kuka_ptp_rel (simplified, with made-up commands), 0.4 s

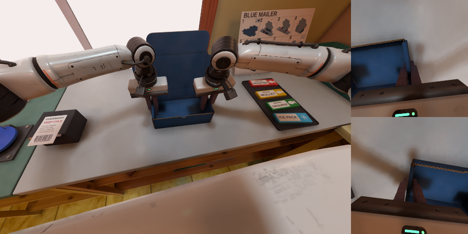R joints 87 51 -89 115 77 -91 -110, 451 -233 26, 17 -10 -98, 10 99 -8, 20. L joints 90 10 -93 80 -90 87 -115, 480 -3 15, 1 0 -100, 10 100 0, 8. Torso joints 327. Base. Head -14 54. Camera 140 -17 426, 57 -14 -81, -23 -97 0

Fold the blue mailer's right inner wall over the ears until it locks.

R: PTP_REL {A1 -1.28, A2 3.69, A3 1.87, A4 0.66, A5 1.98, A6 4.39, A7 -2.17}
R: GRIP(0.0)
L: GRIP(0.0)
